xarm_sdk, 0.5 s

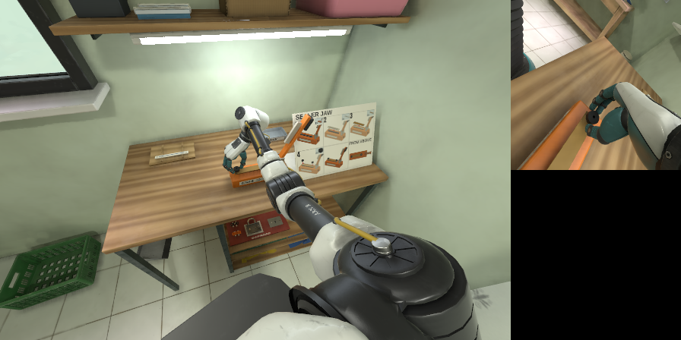R 562 -292 885, 0 0 -100, 10 99 0, 26, tips 15 26 124, 24 67 126, 6 67 125, -10 43 56, -22 42 51. Base. Head -34 45. Camera 78 -49 1449, 56 -39 -73, -56 -83 2
arm.set_servo_cartesian([561.7, -292.1, 884.9, -179.7, -0.1, 174.0])
arm.set_gripper_position(234)
arm.move_thumb(15.0, 25.5, 124.5)
arm.move_index(23.9, 66.9, 125.8)
arm.move_middle(6.1, 67.0, 125.2)
arm.move_ring(-10.5, 42.9, 56.0)
arm.move_little(-22.0, 41.7, 51.1)
base.move(0.0, 0.0, 0.0)
head.move(-34.1, 45.1)

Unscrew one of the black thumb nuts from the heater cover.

arm.set_servo_cartesian([560.4, -291.9, 885.4, -180.0, 0.2, 114.9])
arm.set_gripper_position(294)
arm.move_thumb(15.3, 22.5, 124.6)
arm.move_index(23.9, 70.9, 125.8)
arm.move_middle(5.9, 70.8, 125.2)
arm.move_ring(-10.4, 40.9, 63.3)
arm.move_little(-22.1, 40.1, 57.6)
head.move(-33.9, 45.1)
